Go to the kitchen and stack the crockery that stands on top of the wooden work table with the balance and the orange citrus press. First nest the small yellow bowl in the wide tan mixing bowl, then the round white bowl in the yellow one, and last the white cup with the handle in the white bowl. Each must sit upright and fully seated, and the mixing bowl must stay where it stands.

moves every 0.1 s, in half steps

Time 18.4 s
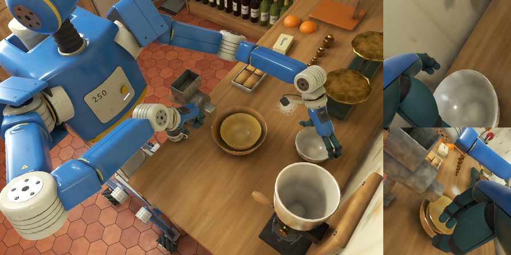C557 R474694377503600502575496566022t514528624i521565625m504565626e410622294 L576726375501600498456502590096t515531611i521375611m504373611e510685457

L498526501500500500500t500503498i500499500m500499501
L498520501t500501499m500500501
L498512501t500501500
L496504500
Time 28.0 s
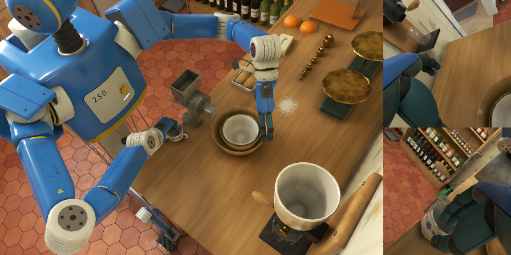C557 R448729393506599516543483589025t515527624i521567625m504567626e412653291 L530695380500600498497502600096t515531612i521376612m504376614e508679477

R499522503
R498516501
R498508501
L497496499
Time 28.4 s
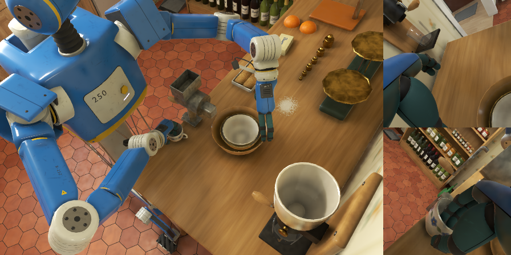C557 R448733394506599516542483589025t515527624i521567625m504567626e412657292 L530695380500600498497502600096t515531612i521376612m504376614e508679477

hold
hold
hold
Rt500505500i500495500m500494500
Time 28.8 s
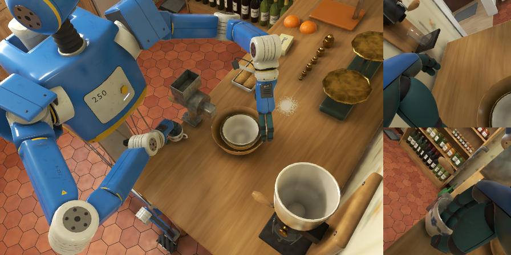C557 R448733394506599516543483589025t515527624i521567625m504567626e412657292 L530695380500600498497502600096t515531612i521376612m504376614e508679477

hold
Rt500505500i500495500m500494500
Rt500504500i500494500m500494500
Rt500504500i500495500m500494500
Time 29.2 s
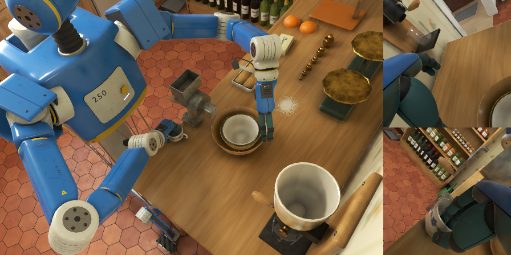C557 R448733394506599516543483589011t515533624i521560626m504559626e412657292 L530695380500600498497502600096t515531612i521376612m504376614e508679477

Rt500504500i500494500m500494500
Rt500504500i500494500m500494499
Rt500505500i500494500m500494499
Rt500503500m500499499
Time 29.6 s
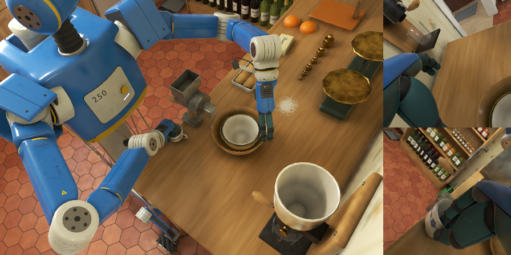C557 R448733394506599516543483589003t515536625i521554626m504553626e412657292 L530695380500600498497502600096t515531612i521376612m504376614e508679477

Rt501512496i500492497m500496498
Rt502523490i499485493m501492496
Rt504531484i498480489m501488494
R496494493
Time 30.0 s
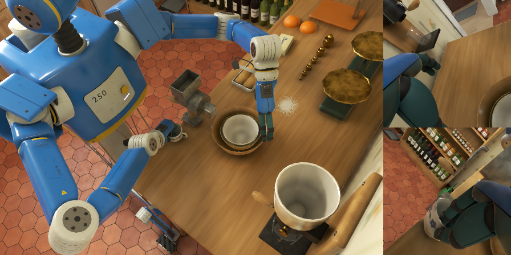C557 R448733394506599516543483589000t516538624i522552625m504553626e412657292 L530695380500600498497502600096t515531612i521376612m504376614e508679477

R498486483501500497500t503530485i498480490m501487493
R501474466501502497500
R505464453501508497500i498480490
R516450440502514499500
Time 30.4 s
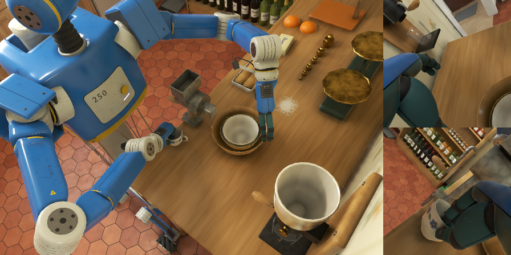C557 R450728386508598516545482587000t515540623i521552625m507553626e408650289 L530695380500600498497502600096t515531612i521376612m504376614e508679477

R530440435502520499500e464414482
R554432439502524499500e483400497
R574432451502526499500
R593436471502526499500
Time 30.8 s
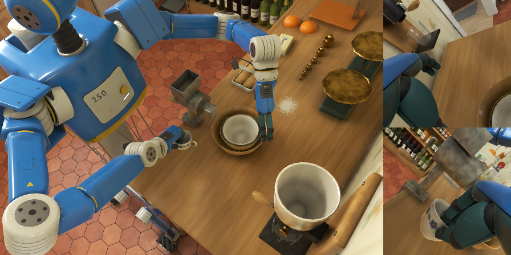C557 R461716375511598516559480579000t515540623i521552625m507553626e404633288 L530695380500600498497502600096t515531612i521376612m504376614e508679477

R603446490501526497500t506529486m498486493
R607456508501526497500
R606466518501526497500
R602474524501526497500m496485491
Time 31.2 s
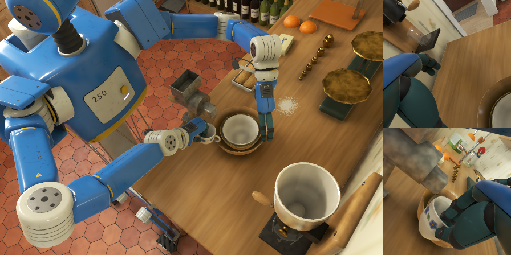C557 R480708376514598515570480569000t515540623i521552625m509553626e412631292 L530695380500600498497502600096t515531612i521376612m504376614e508679477

R592482530503524496500
R579488531503520496500
R567494531501516497500t508529486m500487493
R555498528501514497500
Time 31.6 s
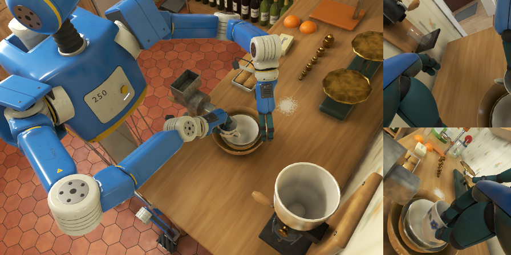C557 R497706382517598514579479558000t514539624i521552625m503552626e422637298 L530695380500600498497502600096t515531612i521376612m504376614e508678477

R544500525501512497500
R531502520501510497500
R522502516501508497500t507530485m502489494
R510504511
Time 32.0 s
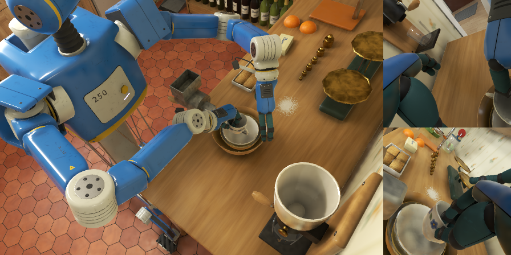C557 R506707386518597513583478552000t515539624i521552625m503552626e428642303 L530695380500600498497502600096t515531612i521376612m504376614e508678477

R503500505499502498500
hold
hold
hold
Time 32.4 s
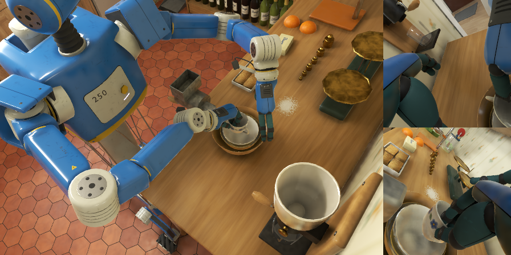C557 R506708387519597512583478552000t515539624i521552625m503552626e429643304 L530695380500600498497502600096t515531612i521376612m504376614e508678477

R499510503500498500500
R504526507500494500500
R508544512500492500500
R510552515500490500500
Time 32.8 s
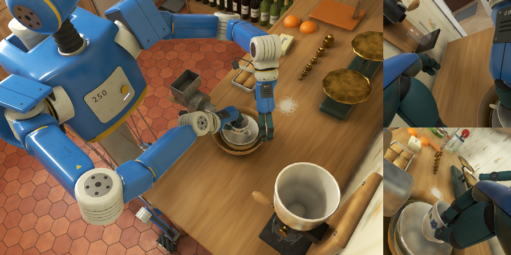C557 R507714388518598513581478555000t515539624i521552625m503552626e430646305 L530695380500600498497502600096t515531612i521376612m504376614e508678477

R510558515500488500500
R508556516500488500500
R505552511498492501500
R501546506498496501500
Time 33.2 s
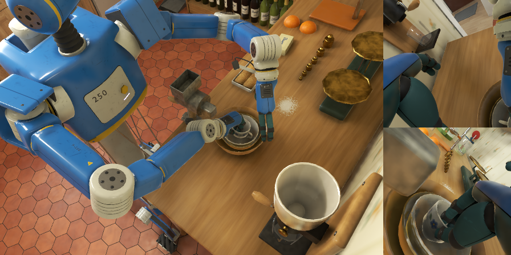C557 R509726391516598513577479560000t515539624i521552625m503552626e434651310 L530695380500600498497502600096t515531612i521376612m504376614e508678477

R497530504497498504500
R493518504496500506500
R494506501494500505500
R494504501496500505500
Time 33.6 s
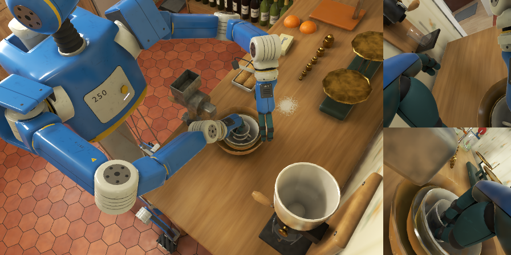C557 R509730391513599511577483561000t515539624i521552625m503552625e436651313 L530695380500600498497502600096t515531612i521376612m504376614e508678477

hold
hold
hold
Rt499500500i500507501m500508500
